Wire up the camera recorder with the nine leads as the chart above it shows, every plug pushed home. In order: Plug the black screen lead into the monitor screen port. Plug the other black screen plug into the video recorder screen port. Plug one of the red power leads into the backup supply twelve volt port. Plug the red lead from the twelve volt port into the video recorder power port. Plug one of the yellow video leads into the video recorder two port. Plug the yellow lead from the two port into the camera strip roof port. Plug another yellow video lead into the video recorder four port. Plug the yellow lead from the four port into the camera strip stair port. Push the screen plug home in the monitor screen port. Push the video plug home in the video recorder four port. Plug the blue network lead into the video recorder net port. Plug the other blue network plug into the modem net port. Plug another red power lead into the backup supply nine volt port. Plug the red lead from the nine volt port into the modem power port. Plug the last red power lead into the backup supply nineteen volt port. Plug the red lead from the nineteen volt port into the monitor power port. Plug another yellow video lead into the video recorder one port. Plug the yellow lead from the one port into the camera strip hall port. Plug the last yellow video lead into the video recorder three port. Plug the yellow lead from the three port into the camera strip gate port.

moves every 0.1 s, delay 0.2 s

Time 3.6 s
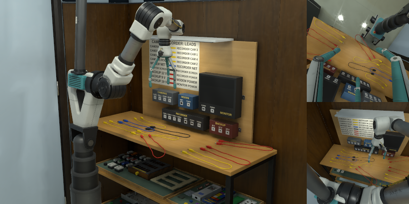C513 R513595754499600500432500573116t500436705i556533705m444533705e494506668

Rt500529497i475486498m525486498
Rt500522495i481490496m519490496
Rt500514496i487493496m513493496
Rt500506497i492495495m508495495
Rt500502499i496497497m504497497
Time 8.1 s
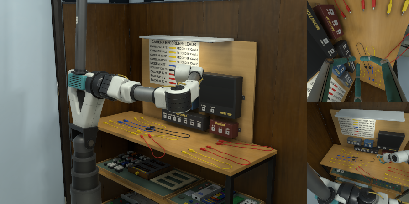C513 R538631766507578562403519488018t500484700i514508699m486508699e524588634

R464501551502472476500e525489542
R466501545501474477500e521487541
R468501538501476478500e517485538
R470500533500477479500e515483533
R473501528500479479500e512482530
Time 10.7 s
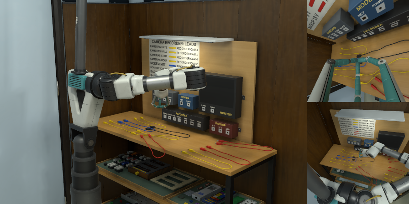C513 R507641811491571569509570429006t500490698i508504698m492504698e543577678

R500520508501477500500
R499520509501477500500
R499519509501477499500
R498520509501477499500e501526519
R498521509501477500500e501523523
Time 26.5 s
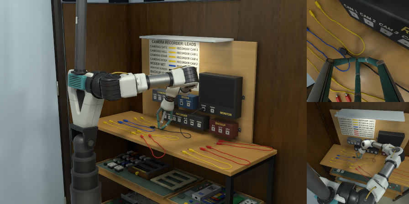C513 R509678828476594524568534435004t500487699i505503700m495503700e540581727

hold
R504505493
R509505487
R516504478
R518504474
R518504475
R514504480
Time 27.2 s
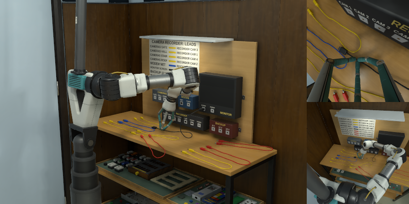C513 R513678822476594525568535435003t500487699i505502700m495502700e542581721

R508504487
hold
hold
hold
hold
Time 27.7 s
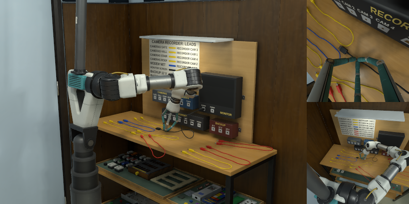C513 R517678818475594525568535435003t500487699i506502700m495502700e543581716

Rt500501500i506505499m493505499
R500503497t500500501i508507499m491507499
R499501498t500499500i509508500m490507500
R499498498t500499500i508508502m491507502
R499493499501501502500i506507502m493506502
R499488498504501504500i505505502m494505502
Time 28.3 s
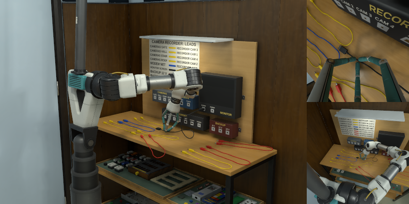C513 R518679817475594524568535435011t500486700i510504698m490505697e543581715

R499487498509501508500m498502502e505511475
R499488497513501512500i498498500m503498500e506521465
R499492496515501515500i496496500m505496500e505530462
R499492497515501516500
R498493498514501514500i498498500
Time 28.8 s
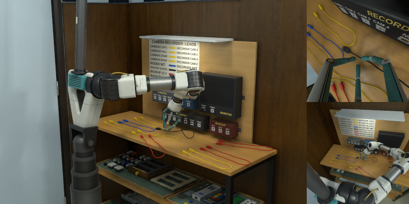C513 R517675817468589532564545438022t500486700i516510700m484510700e544584708

R497494498513501512500
R497496499509501509500
hold
R498498500502500502500
hold
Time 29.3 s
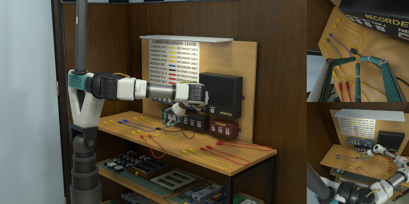C513 R516671817451572549551569449015t500486700i512507700m488507700e545597694

R498499500501500500500
hold
hold
R493503509500497500500
R487507518500494500500
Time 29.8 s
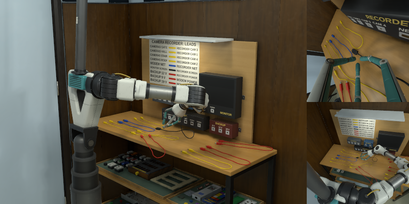C513 R515671817451571551550571450015t500486700i512507700m488507700e545598694

R483513525500492500500
R483516525499493500500
R486516518500495500500
R490513512500498500500
R494509505
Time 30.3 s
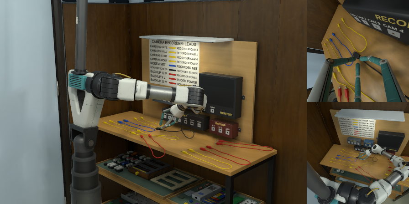C513 R510676825446571546554571454015t500486700i512507700m488507700e544603706

hold
hold
Rm500502500
Ri501503501m500503500
Ri488495497m512495497
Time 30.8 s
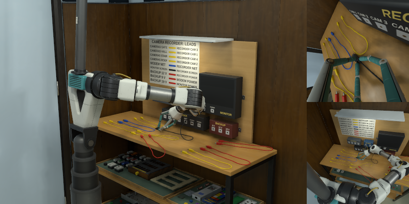C513 R508678827445570545554571455013t500486700i511505699m488505699e543604708

Ri487495496m513496496
hold
Ri491500497m509499497
hold
hold
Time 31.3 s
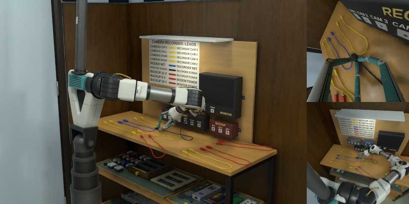C513 R508679827445571545554571455007t500486700i507502698m493502698e543604708

hold
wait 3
R499489500
R499478500
R498464499500504500500e504480491
R496456498500508500500e505473484
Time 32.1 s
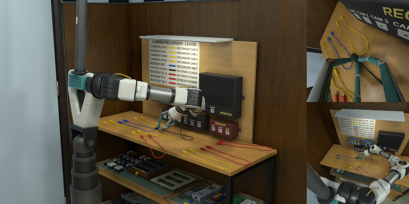C513 R508677827445571545554571455007t500486700i507502698m493502698e543603707

R495448496500514500500e505466476
R493445494500519500500e504462472
R493444494500522500500e502458471
R492447493500523500500e500457473
R494450492500523501500e497454477
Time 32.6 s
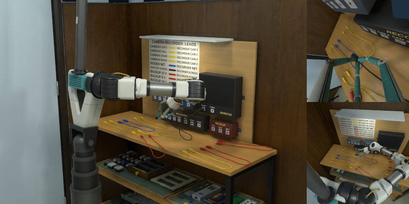C513 R508659826453571553547571447007t500486700i507502698m493502698e545591700

R496454489500523501500
R501458484499523501500
R505464478499523500500
R511471474499523500500
R515478471499523500500e488472467
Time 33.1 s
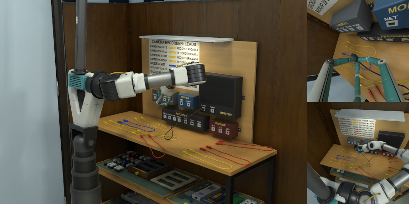C513 R508636822477570567523571433007t500486700i507502698m493502698e543565687

R518486469499524500500e490484466
R519492468499524500500e491492468
R520498468499524500500e494502470
R521502469499524500500e496508473
R522508470499524500500e497509478
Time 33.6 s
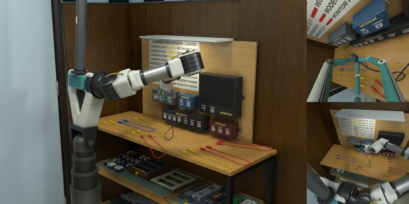C513 R517629810499570571500571430007t500486700i507502698m493502698e538557675

R522514473499524500500e498507487
R520522479499524500500e501504499
R518531485499524499500e505504514
R514539493499524499500e510507530
R511545501500524499500e513509545
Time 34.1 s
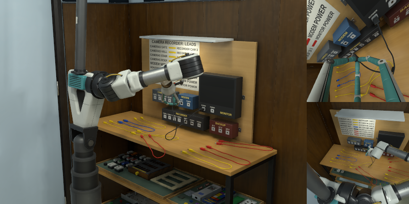C513 R530635796526571565472570435007t500486700i507502698m493502698e538559669

R509550509500524500500e514515559
R509552514500523500500
R514547519500518500500e509523555
R518538521500511499500e504521542
R520523521500505499500e501514526
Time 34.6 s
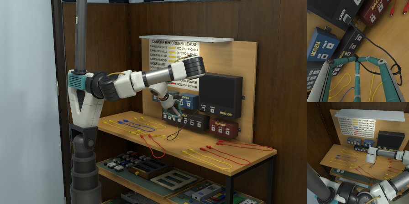C513 R537657798547571552451570448007t500486700i507502698m493502698e543566694

R519513518e501508513
R515504514
R509501509
R504499506501500500500
hold
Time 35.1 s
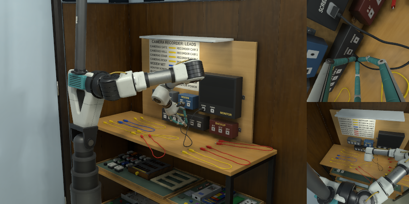C513 R546666805551571548448570451007t500486700i507502698m493502698e544570702

R500499501
hold
hold
hold
R499500499505501499500
R499501498509502499500
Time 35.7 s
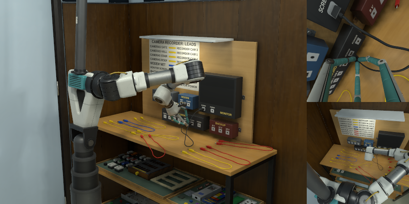C513 R547666807551571549448571452007t500486700i507502698m493502698e544570702

R499501498509502499500
R499500500
R502499503503501500500
R505498506500501500500
R509496511495500500500
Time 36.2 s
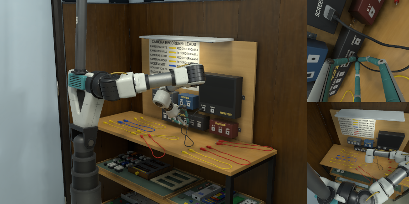C513 R547666807553566554448575460007t500486700i507502698m493502698e544574699

R511492514490499500500e496484518
R514491516491499499500e496482518
R516491516i493492497m510492496e497490512
R515494512i496492498m508493497e499497505
hold
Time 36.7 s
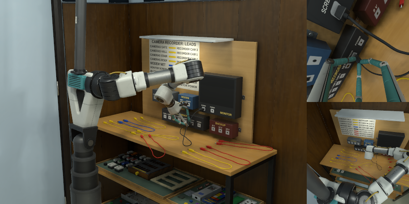C513 R549665810552571548447570452016t500486700i503514698m490511699e543570704

hold
hold
hold
hold
R507499502501507498500
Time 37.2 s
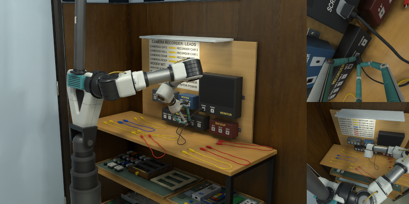C513 R550664812551572548447570452021t500486700i496518696m486513700e543569705

R503500503500514498500
R499501504500519498500
R497501505500521498500
R496501505500522498500e492505541
R495501505500522498500e490506542
R495501504500522498500i498493499m508494497e489507540
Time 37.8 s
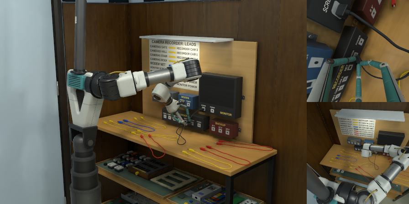C513 R549665812560572536438570464016t500486700i500514697m488510699e541571718

R495501504501521498500i495495498m506495498e489509536
R496499502501515498500m504497499
Ri494498498
hold
Ri496497498
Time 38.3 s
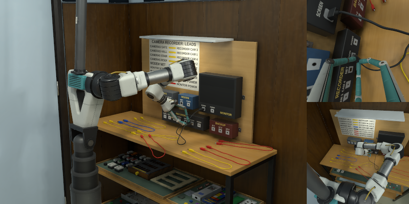C513 R547666812569571518432571482010t500486700i503509697m491507699e537573731

hold
Rt500499500i511500502m495501501
R497499500500501499500i513500503m494502501
R496499500500502497500t500499500i514500503
R495500501501503496500i506500501m498501500
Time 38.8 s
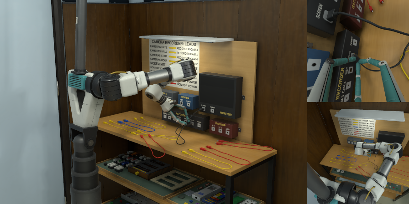C513 R547666812569570517432571483013t500485700i508508698m489507699e537573732

R496501501501504495500i499500500
R496503502501504495500m501499500
R497505502501504495500i497500499
R499505502
R501504502
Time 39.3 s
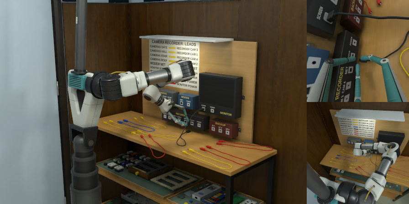C513 R546666813574566514436575487019t500485700i515508700m486508699e535575737

R502501501
R500500501
hold
hold
hold
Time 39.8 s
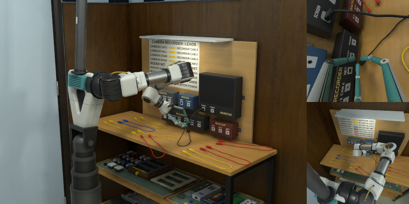C513 R547668813576564514437577489018t500485700i513508699m487507700e534576738

Ri489494497m511494497
hold
Ri490494498m511494497
Ri495497499
hold
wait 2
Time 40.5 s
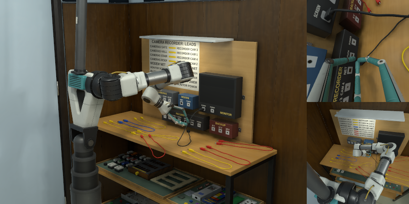C513 R547668813576564514437577489004t500485700i505501698m495501697e534576739

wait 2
R504501494499500505500
R510504488498500510500
R515508484497499515500
R516511484496499518500
R516515486496499518500
R514517489497499516500
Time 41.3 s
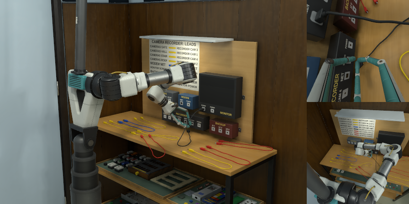C513 R551672808565575512426566486004t500485700i505501698m495501697e539577728

R510518493499499511500e506508482
R503515496e502507494
R493509499e500504501
R483504500e499504505
R474500500i495500499
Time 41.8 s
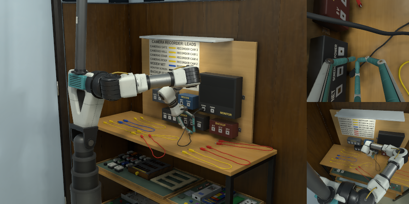C513 R554679805552585510417553484004t500485700i505500697m496500697e541580721

R468500501
R465500501499500500500i495502499
R464500501
R468500500
R472500500
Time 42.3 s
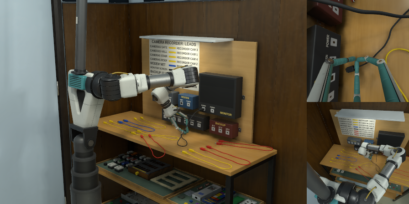C513 R543680805552585510417553484004t500485700i505498697m496498697e540580725

R482500500
hold
hold
hold
R498496500501496499500t500502500i507508503m493508503
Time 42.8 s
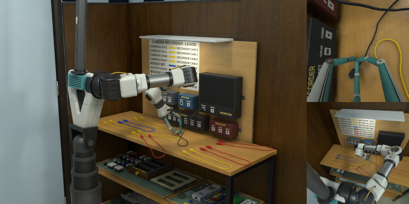C513 R535680805552585510417553483004t500485700i505498697m496498697e539580729

R499492500502491497500
R499489499502486495500t500501500i507508502m493508502
R499490498503483494500i505505501m495505501
R500490497503482494500i501502500m498502500e505489479
R500492496503481494500i499500500m500500501e505490477
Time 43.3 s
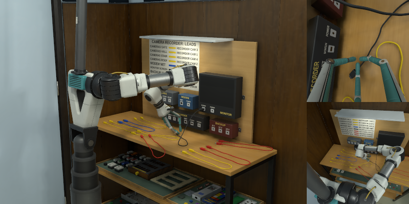C513 R535677806554582519422557473015t500486700i512507699m488507699e540578725

R500491496503481494500i499499500m501499500e506489474
R498493496503481494500
R498492495504481494500
R498492494503482494500
R497492494503483495500
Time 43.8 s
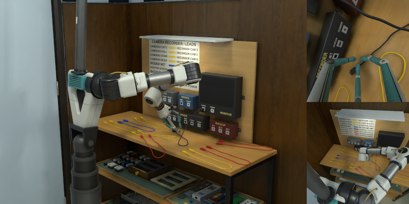C513 R535673806552576539439565456014t500486700i512507699m488507700e542574715

R497493495503485496500
R497495496502489497500
hold
hold
hold
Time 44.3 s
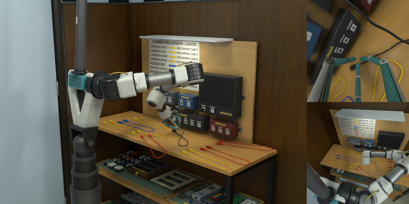C513 R534671804547571552452570447014t500486700i512507699m488507700e544573704

hold
R500498499500492500500e500496484
R500497497500484500500
R501496496500479500500e501498456
R501497496500478500500e500504455
R501498497500478500500e499506457
